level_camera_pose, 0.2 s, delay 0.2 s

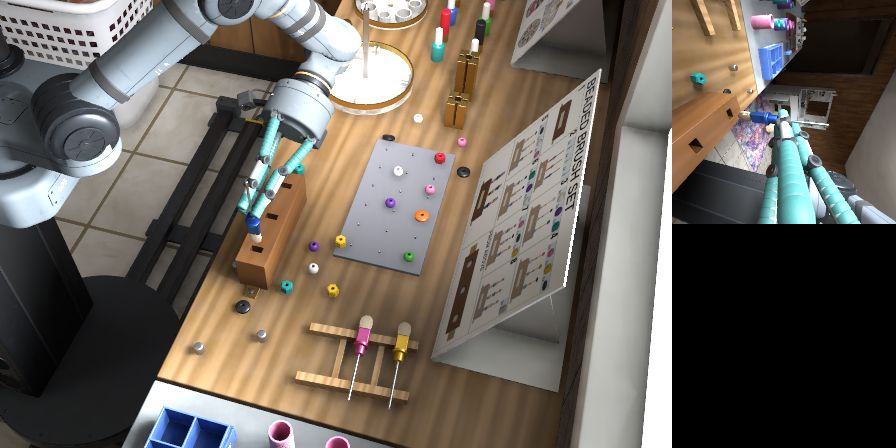R -151 954 794, -43 33 -84, 49 -69 -52, 12. Base. Camera 1122, -2 78 62, 100 2 0
R462739449457533416549431448012 B500500500

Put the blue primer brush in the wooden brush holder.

R462741449456531416550430449000
